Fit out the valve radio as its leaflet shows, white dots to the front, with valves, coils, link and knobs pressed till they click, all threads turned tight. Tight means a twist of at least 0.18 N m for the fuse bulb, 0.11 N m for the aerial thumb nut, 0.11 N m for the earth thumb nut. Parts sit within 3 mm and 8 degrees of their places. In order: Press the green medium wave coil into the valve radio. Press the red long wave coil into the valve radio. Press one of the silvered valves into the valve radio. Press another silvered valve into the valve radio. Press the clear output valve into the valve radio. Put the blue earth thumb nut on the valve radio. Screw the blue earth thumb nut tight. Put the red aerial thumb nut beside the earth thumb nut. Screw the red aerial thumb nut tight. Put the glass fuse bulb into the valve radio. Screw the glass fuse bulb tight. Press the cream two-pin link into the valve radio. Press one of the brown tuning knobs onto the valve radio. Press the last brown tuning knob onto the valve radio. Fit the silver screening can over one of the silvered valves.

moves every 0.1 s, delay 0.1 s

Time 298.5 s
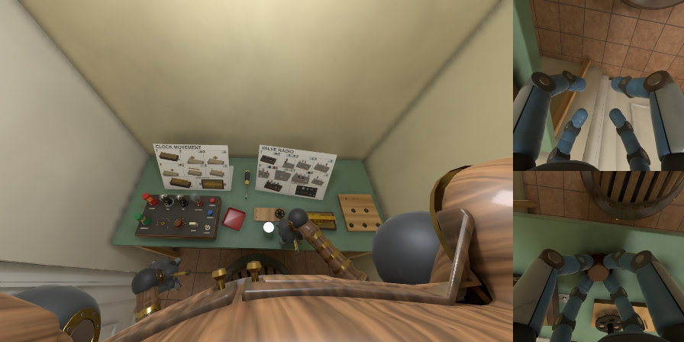C557 R544743305500600499422501563028t500476678i524500679m500524679r476500679e605661223 L398741260482598512578522442059t500540679i539500679m500461679r461500679e458649162

R499496500
R499488500
R498474499t500514492i479500488r522501487
R496458498
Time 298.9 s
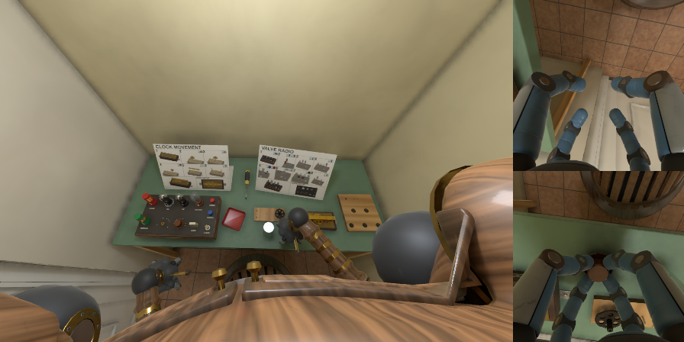C557 R544740305500600500422501563027t500476678i523500678m500523678r477499679e605661222 L398741260482598512578522442059t500540679i539500679m500461679r461500679e458649162

R490449497501500501500
R481448494503500502500
R470455490505500503500
R459466487507500506500e502500502
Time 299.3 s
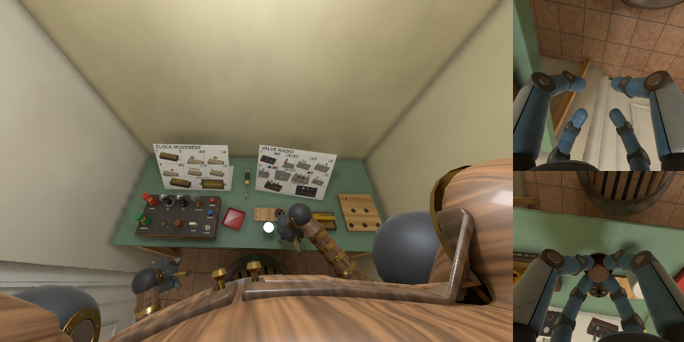C557 R537718303498600504423496563027t500476678i523500678m500523678r477500678e605661221 L398741260482598512578522442059t500540679i539500679m500461679r461500679e458649162

R451477486508500509500
R447486486508499511500
R445491490506499511500
R443494494502500510500
